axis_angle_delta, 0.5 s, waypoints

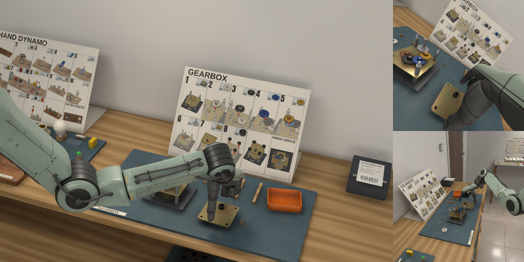R 470 -503 923, -1 3 -100, 99 -13 -1, 72, tips 20 -5 148, 20 121 149, 8 53 90, -14 48 80. Camera -777 -712 1944, 83 19 -53, 25 -97 4

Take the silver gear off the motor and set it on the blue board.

position: 0.9 2.0 1.2; rotation: -0.49 -0.49 -0.72 0.7; gripper: 4.4; thumb: 0.0 2.0 -0.7; index: 0.0 -2.0 -0.1; middle: 0.0 -0.1 0.0; ring: 0.0 -0.1 -0.1
